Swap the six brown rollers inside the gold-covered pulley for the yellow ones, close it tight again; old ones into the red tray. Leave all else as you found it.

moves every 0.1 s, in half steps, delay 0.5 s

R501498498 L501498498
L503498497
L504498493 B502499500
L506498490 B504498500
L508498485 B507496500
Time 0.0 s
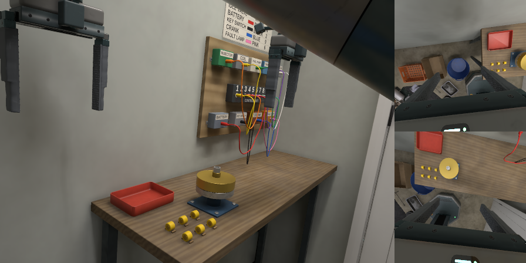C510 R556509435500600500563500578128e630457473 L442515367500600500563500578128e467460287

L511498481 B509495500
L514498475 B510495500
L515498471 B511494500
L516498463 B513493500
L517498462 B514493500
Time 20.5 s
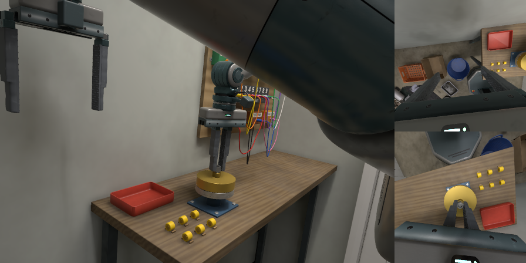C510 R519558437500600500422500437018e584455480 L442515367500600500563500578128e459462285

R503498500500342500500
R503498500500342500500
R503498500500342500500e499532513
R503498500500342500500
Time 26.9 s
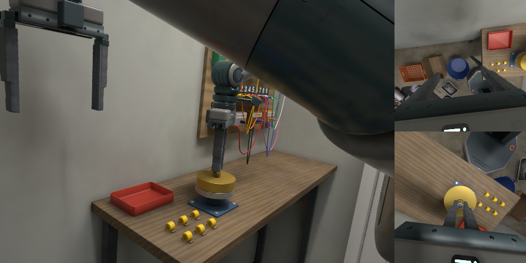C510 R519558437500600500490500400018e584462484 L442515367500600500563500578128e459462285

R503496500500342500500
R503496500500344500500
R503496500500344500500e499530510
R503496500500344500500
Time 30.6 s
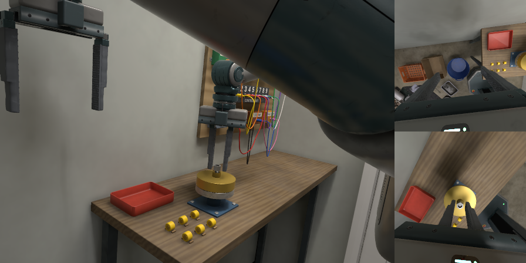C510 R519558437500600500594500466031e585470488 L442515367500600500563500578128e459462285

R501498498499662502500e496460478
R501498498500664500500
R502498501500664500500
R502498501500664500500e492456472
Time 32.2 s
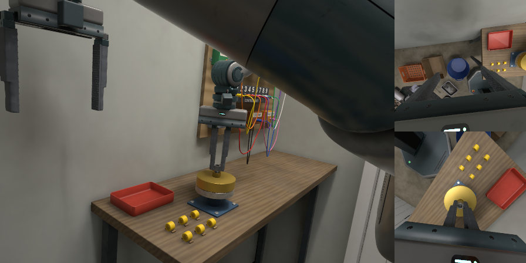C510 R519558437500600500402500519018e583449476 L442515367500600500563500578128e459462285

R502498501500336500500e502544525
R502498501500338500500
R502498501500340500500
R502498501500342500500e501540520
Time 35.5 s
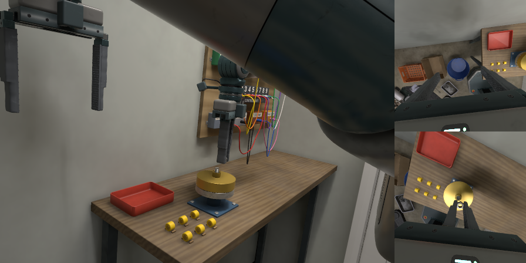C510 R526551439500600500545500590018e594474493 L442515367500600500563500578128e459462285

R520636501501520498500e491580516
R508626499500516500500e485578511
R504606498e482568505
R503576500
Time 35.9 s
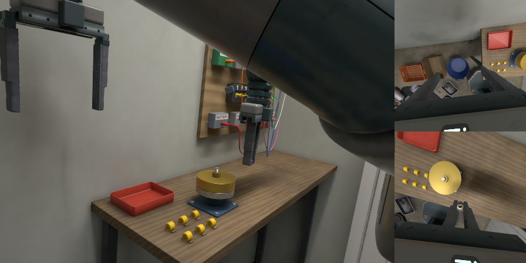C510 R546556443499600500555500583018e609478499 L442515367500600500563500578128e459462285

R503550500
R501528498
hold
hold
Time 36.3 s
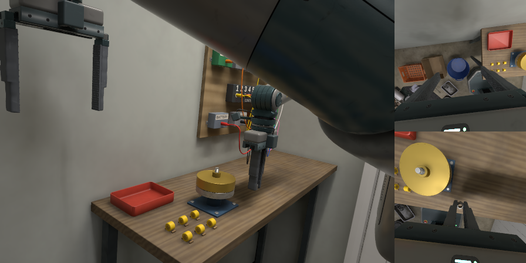C510 R549576443501600500564500577018e608490501 L442515367500600500563500578128e459462285

hold
R500498500500500500513
R500494500
R502476501
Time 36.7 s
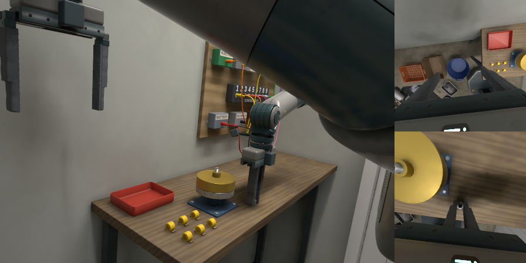C510 R549585443500600500565500576018e607494501 L442515367500600500563500578128e459462285

R503454500
R503426500
R501402498
R500380497e516424490
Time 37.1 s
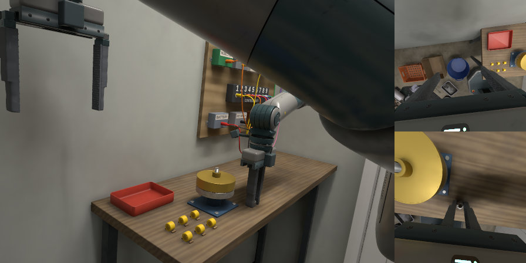C510 R549585443500600500565500576031e607494501 L442515367500600500563500578128e459462285

R490368496e512414486
R461376490
R424394484
R391422476
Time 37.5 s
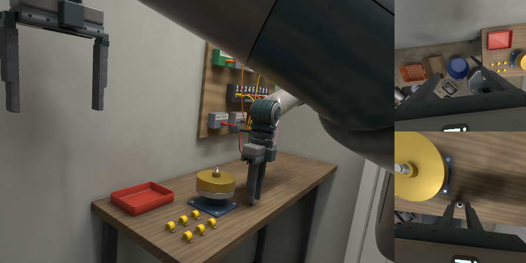C510 R549580443500600500565500576031e608491501 L442515367500600500563500578128e459462285

R372448473500500500505
R372478473
R385506477e398504459
R421530484
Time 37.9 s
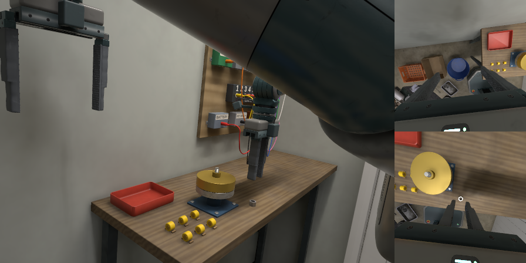C510 R546559443500600500565500576031e607477498 L442515367500600500563500578128e459462285

R457542492
R486536498
hold
hold
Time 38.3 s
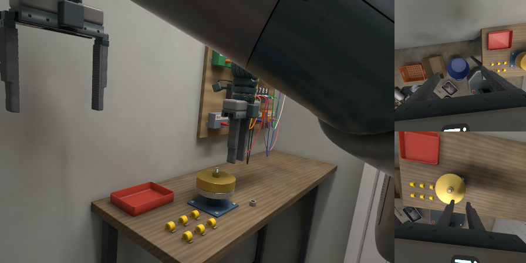C510 R527551439501600500565500576036e590474492 L442515367500600500563500578128e459462285

hold
hold
R501510498
R501522498
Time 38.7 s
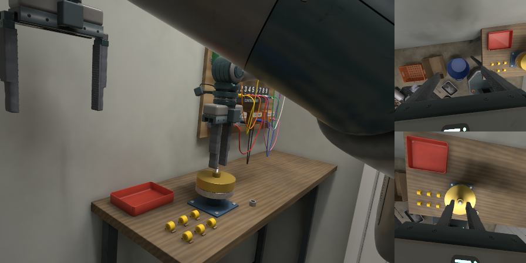C510 R519557437500600500565500576036e585476490 L442515367500600500563500578128e459462285

R501532498
R501532498
R503522500
hold
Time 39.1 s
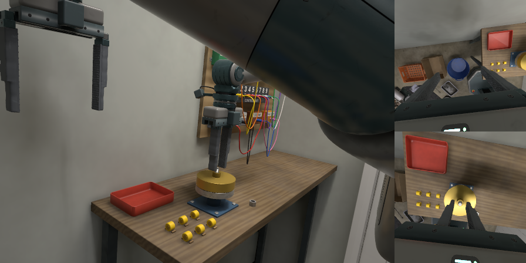C510 R519557437500600500565500576036e585477490 L442515367500600500563500578128e459462285

R503504500
hold
R503500500500500500464
hold
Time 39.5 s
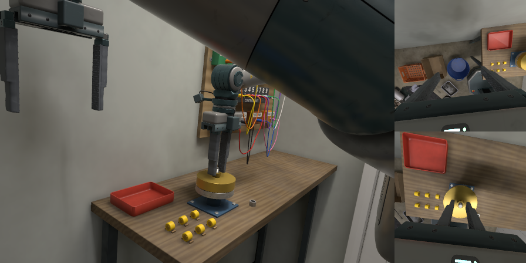C510 R519561437500600500565500576036e584479490 L442515367500600500563500578128e459462285

hold
hold
hold
hold
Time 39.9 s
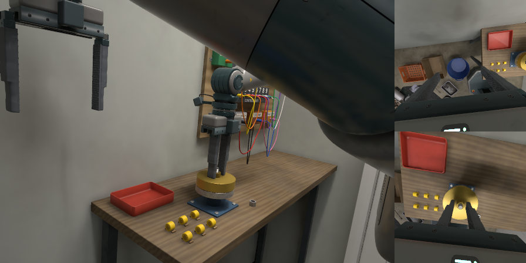C510 R519563437500600500565500576033e584480490 L442515367500600500563500578128e459462285

R502484501
R502468501
R502442501
R504424501e511456494
R509408511
R516408527
R531430559
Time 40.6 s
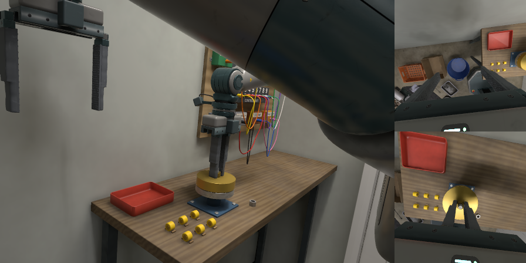C510 R519562437500600500565500576022e584480490 L442515367500600500563500578128e459462285

R546460590
R559484615e602510541
R564498625
R562514620
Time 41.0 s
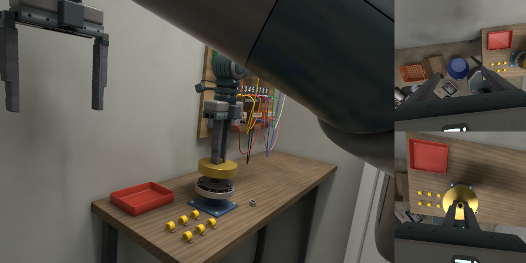C510 R520549439500600500565500576022e587472490 L442515367500600500563500578128e459462285

R555536607
R539572577
R523604544e521560518
R510626516e497564513
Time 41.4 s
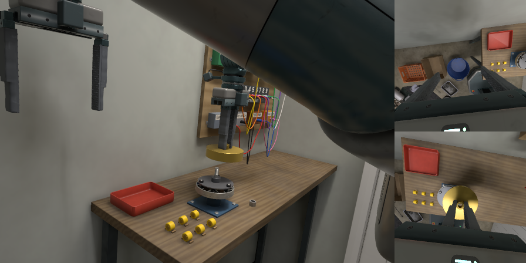C510 R527545454500600500565500576022e602472496 L442515367500600500563500578128e459462285

R503632503e486566509
R501618498e483562507
R501596498e488552505
R501566498
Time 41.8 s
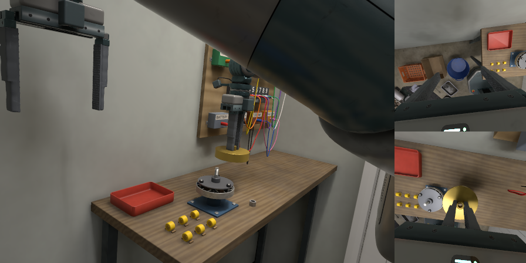C510 R534553468500600500565500576022e613480500 L442515367500600500563500578128e459462285

R503544500
hold
R501510498
hold
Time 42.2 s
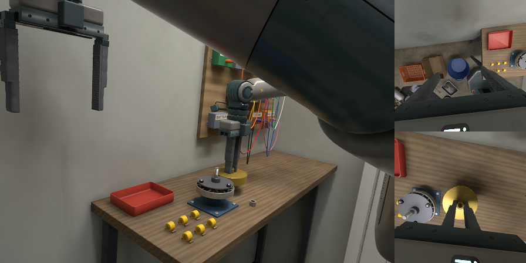C510 R534573469500600500565500576022e611489501 L442515367500600500563500578128e459462285

hold
R501498498500500500514
R501494498
R503476500
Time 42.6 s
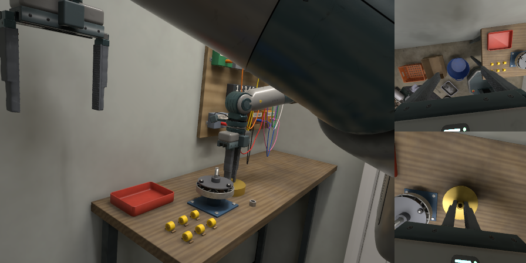C510 R534579469500600500565500576022e611492502 L442515367500600500563500578128e459462285

R503454500
R503426500
R501406496
R495390482e494440489
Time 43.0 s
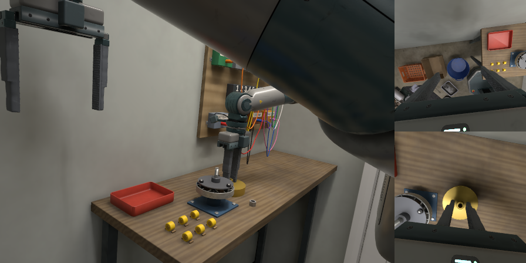C510 R534579469500600500565500576036e611492502 L442515367500600500563500578128e459462285

R483384461
R467402429
R454426401
R444452379e395460459
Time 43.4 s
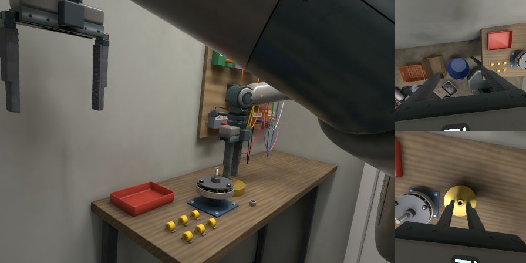C510 R534572469500600500565500576036e611490502 L442515367500600500563500578128e459462285

R442470372500500500503e388466452
R447494382e392482454
R455516400e407500461
R471536433e434514475
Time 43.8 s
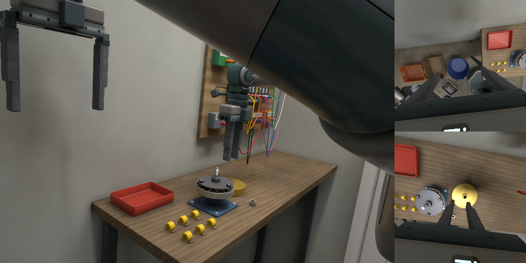C510 R530554460500600500565500576036e606479498 L442515367500600500563500578128e459462285

R486546464
R496536486
hold
R503506500
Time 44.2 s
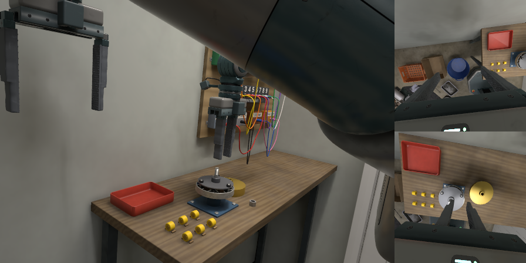C510 R522551444500600501565499576039e593474493 L442515367500600500563500578128e459462285

hold
hold
hold
R502510501
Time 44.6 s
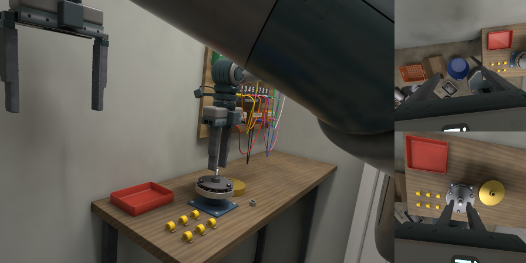C510 R519558437500600500565500576039e584477490 L442515367500600500563500578128e459462285

R502522501
R502534501
R502538501
R502536501
R503532500
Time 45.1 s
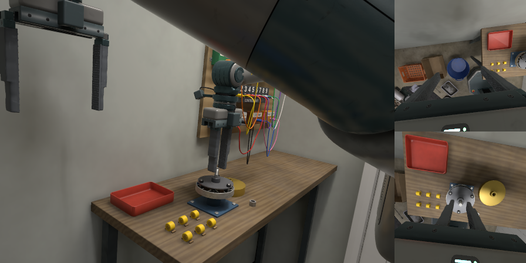C510 R519558437500600500565500576039e585477490 L442515367500600500563500578128e459462285

R503522500
hold
hold
hold
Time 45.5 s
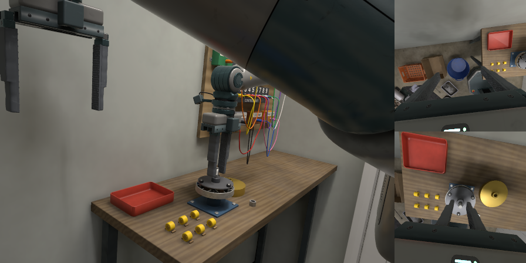C510 R519563437500600500565500576039e584481491 L442515367500600500563500578128e459462285

R503498500500500500461
hold
hold
R503498500
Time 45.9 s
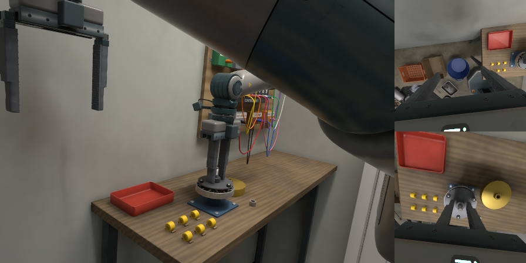C510 R519567438500600500565500576039e583483491 L442515367500600500563500578128e459462285

hold
hold
R503486500 L518506513500500500460
R503472500 L534514527500500500460
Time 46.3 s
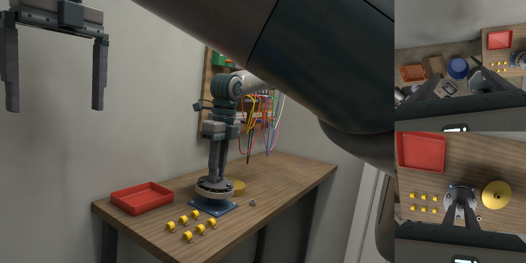C510 R519567437500600500565500576024e583483491 L442515367500600500563500578128e459462285

R503452500 L562528551500500500460
R502436501e507466495 L580538570502502501460
R502426501e507458492 L595546583502502501460
R506422502e511458494 L603550589500502500475
R522430517e533464505 L605552589
R545442534e558474519 L605552589e501494599
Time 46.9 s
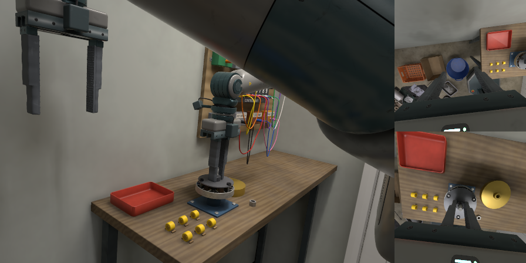C510 R519564437500600500565500576024e584481491 L445517370500600500562500578076e459462287

R572460557e587488534 L607552591e504494602
R593478576e614502543 L607550591
R605490586e629514546 L607550591503502500500
R611496592e638520543 L607552591
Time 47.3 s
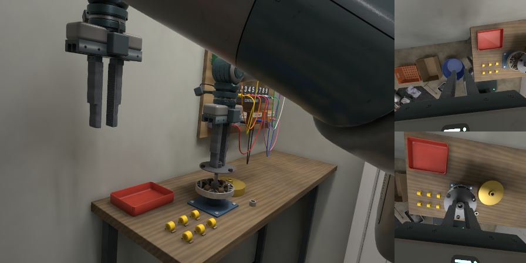C510 R520553438500600500565500576024e586475490 L460525384500600500563501578024e458461299

R611498592e643524537 L604552591
R612498590e642526529 L604552591500502500500
R612498590e642530520 L605552589
R612498590e643532513 L605552589
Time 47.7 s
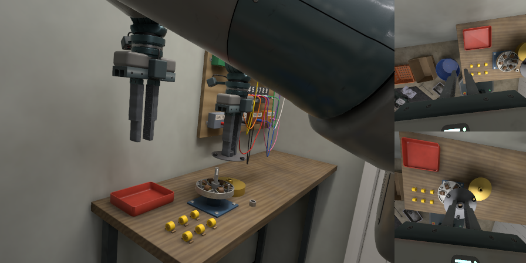C510 R529548447499600500565500576024e597473494 L474532396500600499563501577024e459460311

R611498592e642532504 L604554588
R608502589 L601558585503502500500
R602522584 L586574572
R593546576 L568588556
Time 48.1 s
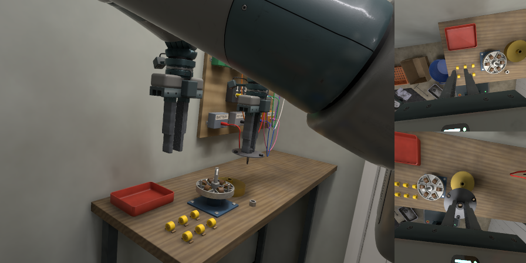C510 R549548463499600500565501576024e625477501 L492542412499600499564501577024e463461334

R572582555 L542588534
R546608535 L522574517501500498500
R524626515e516546500 L509546505
R509630505 Le501514508
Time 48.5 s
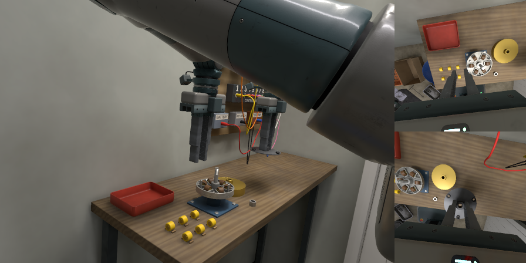C510 R564549476499600500565501576024e643481502 L506549424499600499565501576024e468463349

R504618498
R503596497
R503568497
R500544497
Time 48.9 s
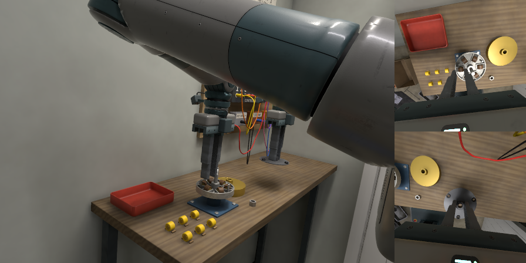C510 R575562485500600500565500576024e658490500 L513563430500600500565501576024e471471360

R500522497
R500508497
hold
hold
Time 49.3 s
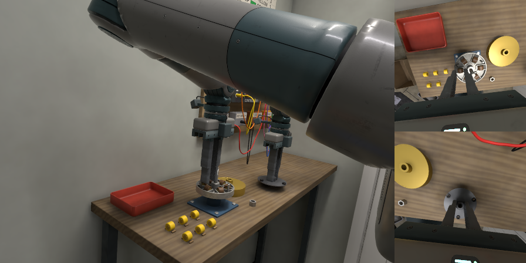C510 R576581485500600500565500576024e657497501 L513564431500600500565500576024e471472361

hold
hold
L501498496
hold
hold
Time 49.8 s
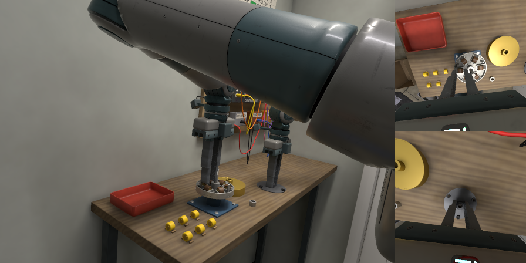C510 R576584485500600500565500576024e657498501 L513564430500600500565500576024e471472361

hold
L497500497
L497506497
L497518497
L500528497
L500528497
L500522497
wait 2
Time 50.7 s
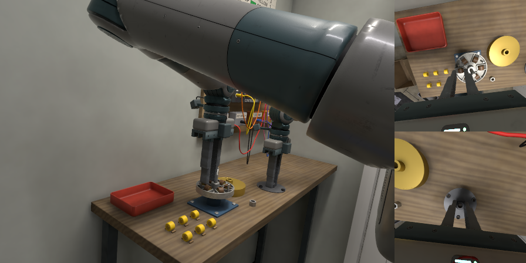C510 R576584485500600500565500576024e657498501 L513565430500600500565500576024e471472361

hold
L501500498500500500491
hold
hold
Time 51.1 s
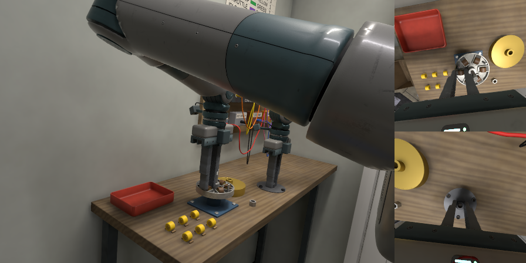C510 R576584485500600500565500576024e657498501 L513569430500600500565500576024e471475361

hold
L500500497500500500495
hold
hold
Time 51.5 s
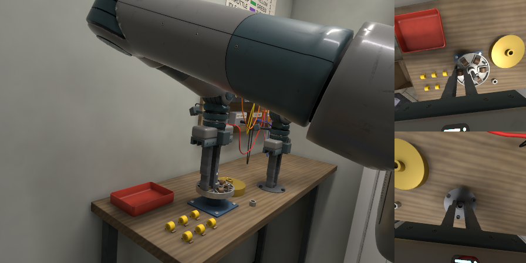C510 R576584485500600500565500576024e657498501 L513570430500600500565500576018e471475362

L500488497
L500472497
L500446497
L495426496e505460486
L470422492e497458470
L437432490
L397454484
L370478482
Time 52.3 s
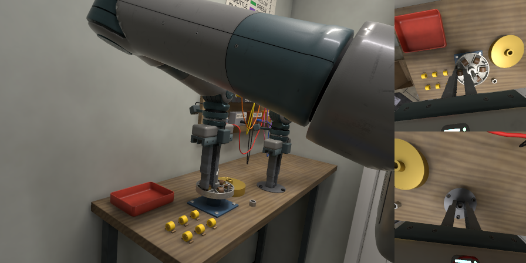C510 R575584485500600500565500576024e657498501 L513567430500600500565500576018e471474361

L354500479
L350514478
L348524476e465536451
L351534479e470540458
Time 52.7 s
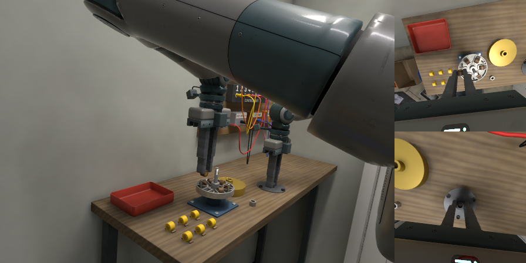C510 R576584485500600500565500576024e657498501 L508557430500600500565500576018e471468357

L364556480e474550469
L385580482e478560483
L423600488
L457606492
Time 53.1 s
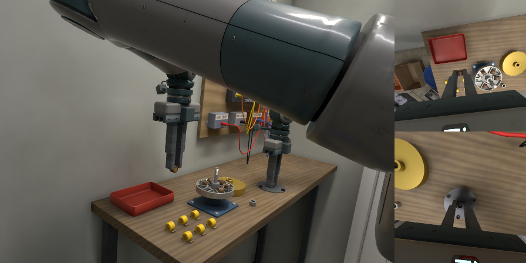C510 R575584485500600500565500576024e657498501 L483557427501600500565500576018e463473345

L484590494
L497564497
L501536498
hold
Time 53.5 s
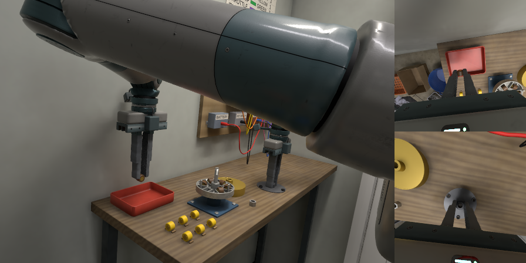C510 R576584485500600500565500576024e657498501 L463568424501600500565500576018e459481341

hold
hold
hold
L500498497500500500510
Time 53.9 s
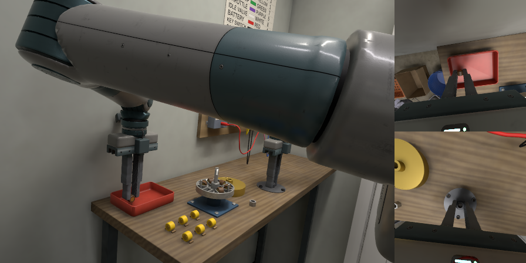C510 R576584485500600500565500576024e657498501 L461579424500600500565500576018e458488342

L500492497500500500506
L500474497
L505452497e504472498
L533434492e505456491
L568430485500500500503e508446494
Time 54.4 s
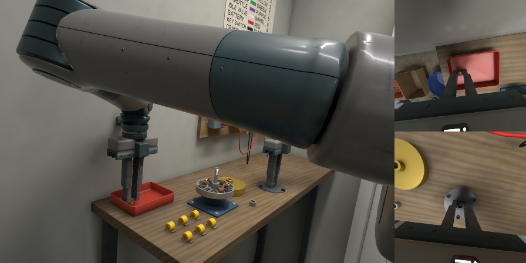C510 R576584485500600500565500576024e657498501 L461581424500600500565500576018e458489342

L605448477
L630470473500498500500
L644488472
L650496471e516476524
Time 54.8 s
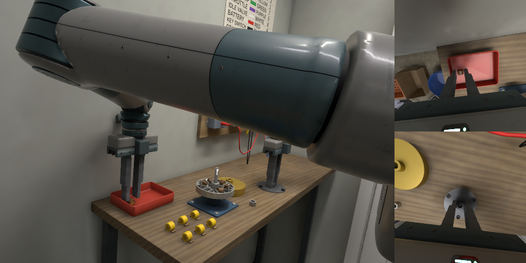C510 R575584485500600500565500576024e657498501 L462577424500600500565500576024e458485342

L647504472e519480533
L637514471e520488538
L605530477e515506537
L564540484e506518527
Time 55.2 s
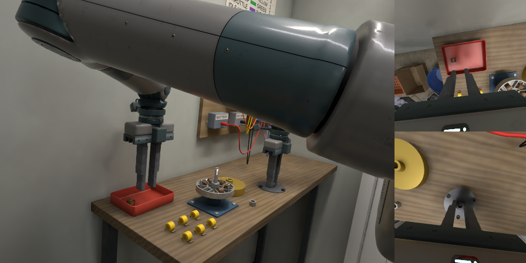C510 R576584485500600500565500576024e657498501 L474569422499600500565501576027e459480341

L531534492
L512522495
hold
hold
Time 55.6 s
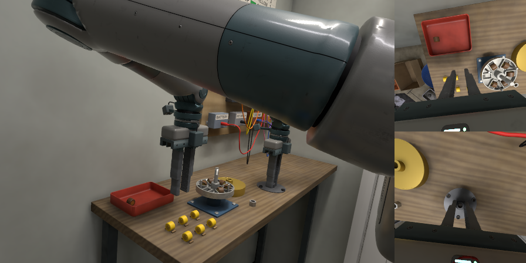C510 R576584485500600500565500576024e657498501 L500570417499600500564501577027e462476347

hold
L500498497
L500500497
L498512499
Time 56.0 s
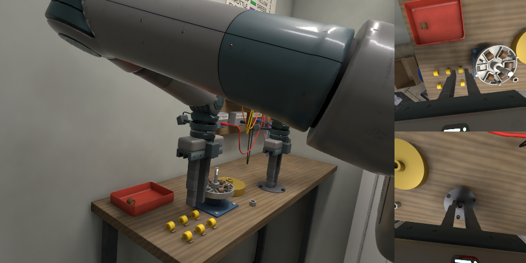C510 R576584485500600500565500576024e657498501 L505575416499600500564501577027e463478349

L500526500501500498500
L500536500
L501538498
L501526498
L500514497
hold
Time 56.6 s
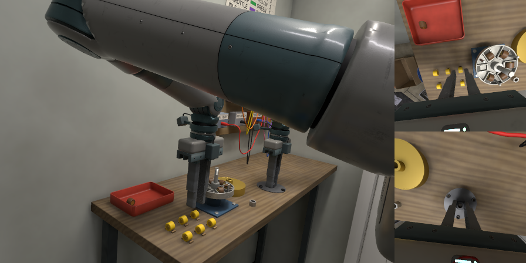C510 R576584485500600500565500576024e657498501 L505576416500600500564500577027e463478349

hold
hold
L501498498500500500486
hold
